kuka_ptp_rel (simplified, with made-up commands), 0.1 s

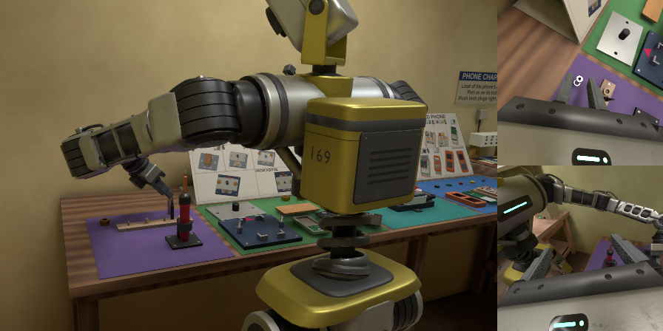R joints 37 35 -16 116 -55 87 -49, 320 -77 326, -35 91 -23, 92 38 8, 110. L joints 65 29 -73 61 -74 58 -61, 583 90 71, 14 -66 -74, -98 -21 0, 28. Torso joints 421. Base. Camera -528 505 452, 82 -52 -24, -52 -85 5

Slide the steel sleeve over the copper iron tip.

L: PTP_REL {A1 0.02, A2 -0.13, A3 0.00, A4 -0.17, A5 0.00, A6 0.02, A7 -0.04}
